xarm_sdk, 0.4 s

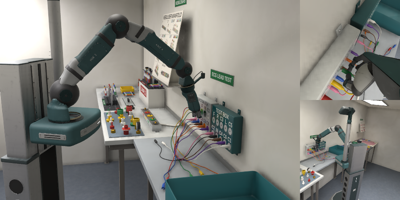R 552 356 186, 1 69 -73, 32 -69 -65, 0, tips 19 35 106, 22 56 109, 6 45 63. Base. Camera 653 -1091 575, -21 95 -22, 98 22 0
arm.set_servo_cartesian([552.1, 356.4, 186.4, -138.2, -13.1, 13.2])
arm.set_gripper_position(0)
arm.move_thumb(18.7, 35.3, 106.0)
arm.move_index(22.2, 56.0, 108.9)
arm.move_middle(6.4, 44.6, 62.8)
base.move(0.0, 0.0, 0.0)

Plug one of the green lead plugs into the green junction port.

arm.set_servo_cartesian([563.0, 362.6, 187.6, -138.3, -13.4, 13.3])
arm.move_thumb(21.1, 53.0, 95.5)
arm.move_index(22.4, 38.7, 96.5)
arm.move_middle(6.4, 44.6, 63.6)
base.move(0.1, 0.0, 0.0)
